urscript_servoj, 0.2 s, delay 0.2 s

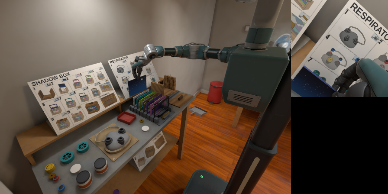R joints 86 19 -81 83 -132 80 -113, 666 30 1077, 5 0 -100, 100 -4 5, 0, tips 15 41 124, 23 55 125, 6 54 125, -10 40 61, -21 39 56. Torso joints 754. Base. Camera 24 702 1447, 56 -66 -50, -77 -63 -4
servoj([1.4955, 0.3266, -1.4218, 1.4469, -2.2982, 1.3941, -1.9681])
rq_move(255)
set_thumb([0.015, 0.041, 0.124])
set_index([0.023, 0.055, 0.125])
set_middle([0.006, 0.054, 0.125])
set_ring([-0.010, 0.040, 0.061])
set_little([-0.021, 0.039, 0.056])
set_torso([0.754])
set_base([0.000, 0.000, 0.0000])

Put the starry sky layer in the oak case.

servoj([1.5673, 0.4691, -1.3693, 1.5255, -2.2023, 1.4200, -2.0672])
set_thumb([0.017, 0.057, 0.118])
set_index([0.022, 0.047, 0.123])
set_middle([0.005, 0.046, 0.122])
set_ring([-0.010, 0.041, 0.057])
set_little([-0.021, 0.040, 0.053])
